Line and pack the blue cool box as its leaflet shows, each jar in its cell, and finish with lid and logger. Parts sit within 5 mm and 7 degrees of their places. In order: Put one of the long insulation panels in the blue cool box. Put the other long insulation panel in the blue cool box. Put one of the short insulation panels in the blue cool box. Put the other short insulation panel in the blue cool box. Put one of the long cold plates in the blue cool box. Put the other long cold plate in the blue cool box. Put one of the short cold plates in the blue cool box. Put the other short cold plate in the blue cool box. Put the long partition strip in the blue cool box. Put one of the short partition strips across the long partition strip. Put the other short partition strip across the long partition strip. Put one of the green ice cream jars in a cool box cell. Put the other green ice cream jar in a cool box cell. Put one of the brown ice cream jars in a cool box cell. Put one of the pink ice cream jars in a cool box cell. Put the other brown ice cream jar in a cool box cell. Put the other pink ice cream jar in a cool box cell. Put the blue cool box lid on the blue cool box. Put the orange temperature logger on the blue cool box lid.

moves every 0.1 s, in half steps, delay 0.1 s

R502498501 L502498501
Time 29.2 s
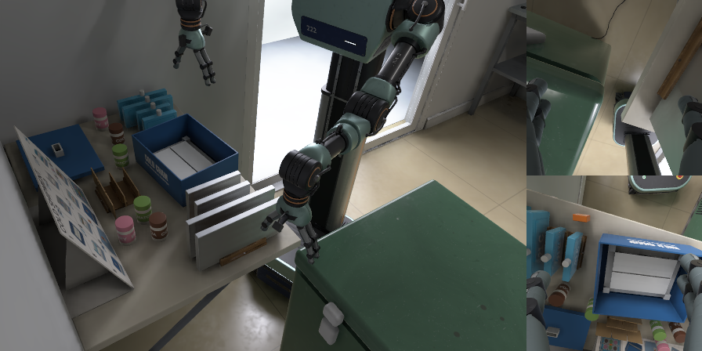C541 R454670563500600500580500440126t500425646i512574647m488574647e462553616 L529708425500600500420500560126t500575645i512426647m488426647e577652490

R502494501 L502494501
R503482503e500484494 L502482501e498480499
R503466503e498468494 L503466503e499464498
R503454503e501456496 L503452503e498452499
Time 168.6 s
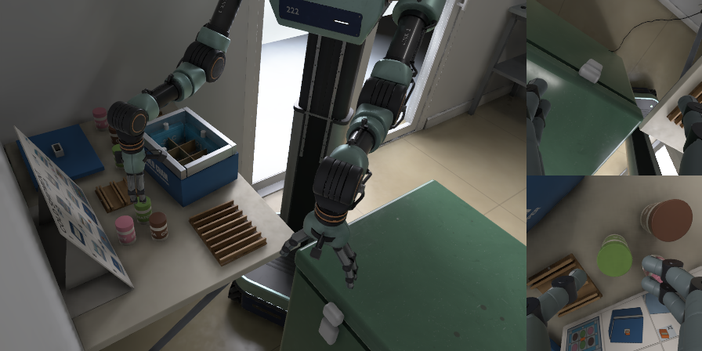C541 R428710466501600500514500401056t500463646i512536647m488536647e467646536 L540681387500600500410500543126t500575645i512426647m488426647e574625460

R501534502
R501538504
R502532501
R502530501
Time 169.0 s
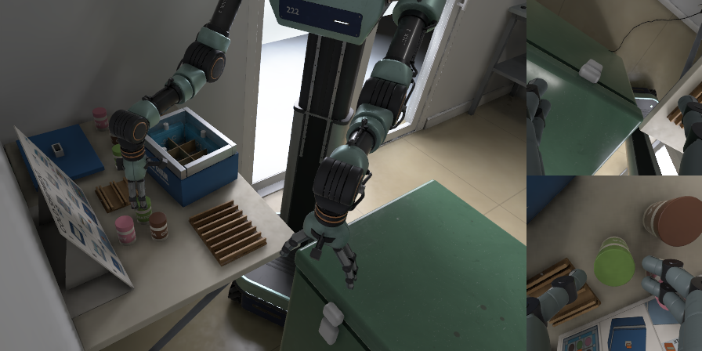C541 R428717466501600500514500401056t500463646i512536647m488536647e467646535 L540681387500600500410500543126t500575645i512426647m488426647e574625460

R501526502499500502500t500504500i500496500m500496500
R501518504t500505500i500495500m500495500
R503508503t500505500i500495500m500495500
Rt500505500i500495500m500495500
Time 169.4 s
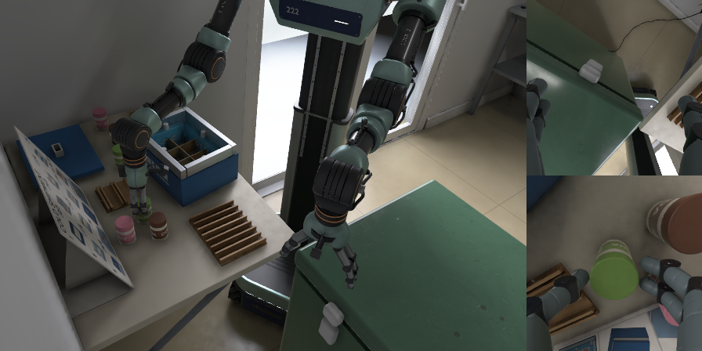C541 R428722466500600499514499401049t500466646i512533647m488533647e467645534 L540681387500600500410500543126t500575645i512426647m488426647e574625460

Rt500506500i500495500m500495500
Ri500495500m500495500
Rt500501500i500494500m500495500
Rt500504499i500497499m500498499
Rt500509497i500494498m500495498
Rt500515496i500492498m500492498
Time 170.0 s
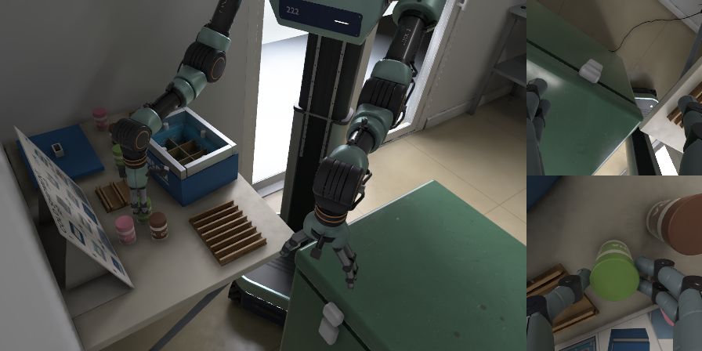C541 R428722466500600499514499401041t500469646i512528647m488528647e468645534 L540681387500600500410500543126t500575645i512426647m488426647e574625460

Rt500515496i500490498m500490498
R501494502i500490497
R501474504i500489497
R501448502
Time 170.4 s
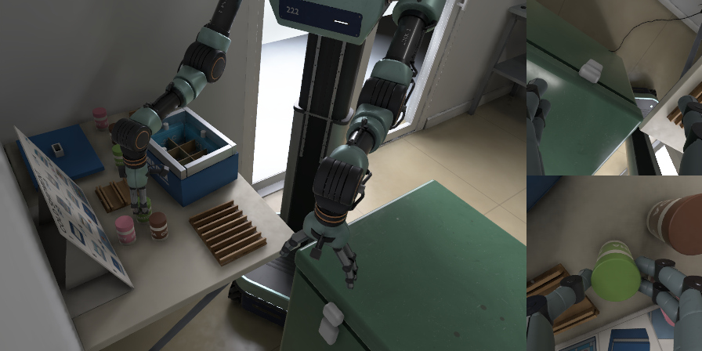C541 R428722466500600499514499401039t500472645i512528647m488528647e468646534 L540681387500600500410500543126t500575645i512426647m488426647e574625460

R498422494498500501500
R495404491495500503500
R496396499493500504500
R499398513495500503500
